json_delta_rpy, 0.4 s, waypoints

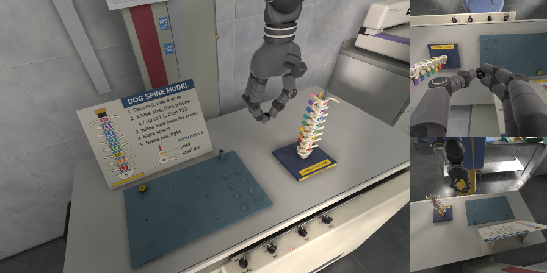R 594 -130 298, 0 1 -100, 17 99 0, 9, tips 0 -16 176, 15 16 178, -15 15 178. Base. Camera 264 183 616, 69 -27 -67, -44 -89 -9

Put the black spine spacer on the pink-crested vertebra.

{"arm": {"position": {"x": -2.9, "y": -149.8, "z": 52.2}, "rotation": {"roll": -0.3, "pitch": 0.2, "yaw": 4.0}, "grip": 0.00, "thumb": {"thumb_x": 0.0, "thumb_y": 5.8, "thumb_z": -2.0}, "index": {"index_x": 0.0, "index_y": -3.1, "index_z": -1.5}, "middle": {"middle_x": 0.0, "middle_y": -4.9, "middle_z": -1.8}}}
